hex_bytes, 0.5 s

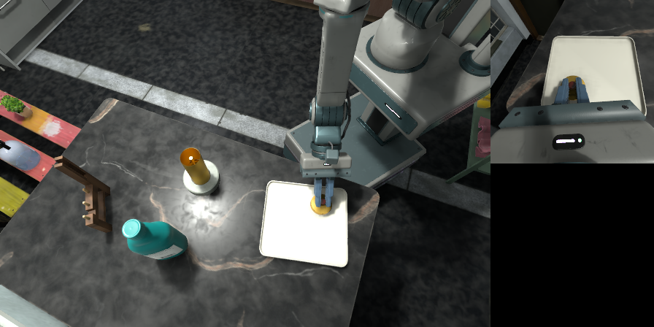R 152 662 203, 0 70 -72, -100 0 0, 13. Camera 700, -6 90 43, 100 7 0

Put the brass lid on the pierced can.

A0DAC95107057FF8F7FFF
